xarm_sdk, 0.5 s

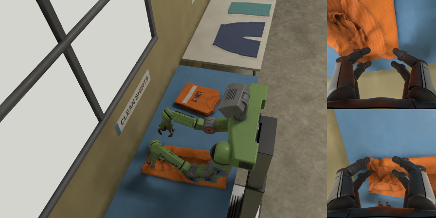R 587 -159 967, 18 0 -98, -98 -2 -18, 49, tips 19 -32 147, 18 32 147, -18 33 147, -18 -33 147. L 592 87 943, 22 -6 -97, 28 96 0, 50, tips 18 33 147, 18 -33 147, -18 -33 147, -18 32 147. Base. Camera -28 935 2710, 31 -57 -76, -93 -33 -13
right.set_servo_cartesian([587.3, -158.7, 967.3, -169.6, -0.2, -89.0])
right.set_gripper_position(329)
right.move_thumb(18.6, -32.4, 147.2)
right.move_index(18.4, 32.4, 147.2)
right.move_middle(-18.4, 33.2, 147.0)
right.move_ring(-18.4, -32.8, 146.9)
left.set_servo_cartesian([592.5, 87.3, 943.4, 179.9, 12.9, 163.7])
left.set_gripper_position(335)
left.move_thumb(18.2, 32.6, 146.5)
left.move_index(18.4, -33.1, 146.8)
left.move_middle(-18.4, -32.9, 146.5)
left.move_ring(-18.4, 32.5, 146.6)
base.move(0.0, 0.0, 0.0)

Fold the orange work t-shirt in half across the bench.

right.set_servo_cartesian([612.4, -140.6, 963.4, -171.6, -0.1, -89.0])
right.set_gripper_position(330)
right.move_thumb(18.6, -32.5, 147.1)
right.move_index(18.4, 32.5, 147.1)
right.move_middle(-18.4, 33.4, 147.0)
right.move_ring(-18.4, -33.3, 146.9)
left.set_servo_cartesian([618.6, 97.9, 945.9, 177.1, 9.8, 142.1])
left.set_gripper_position(337)
left.move_index(18.4, -33.4, 146.8)
left.move_middle(-18.4, -32.6, 146.6)
left.move_ring(-18.4, 32.6, 146.6)
base.move(0.2, 0.1, 0.0)
